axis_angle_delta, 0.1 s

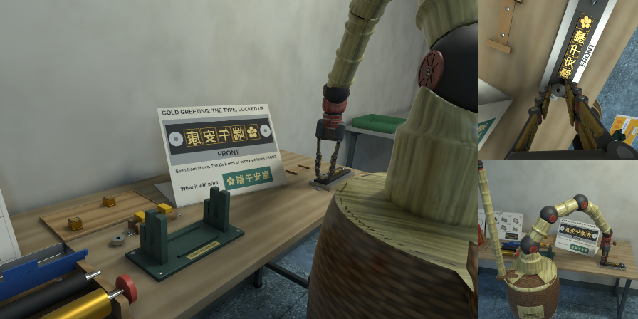R 330 -580 859, 0 0 -100, -98 -19 0, 28. Base. Camera 95 528 1229, 44 -85 -30, -88 -48 6

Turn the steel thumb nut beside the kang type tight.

position: 0.0 0.0 0.0; gripper: 1.4
base: 0.0 0.0 0.0
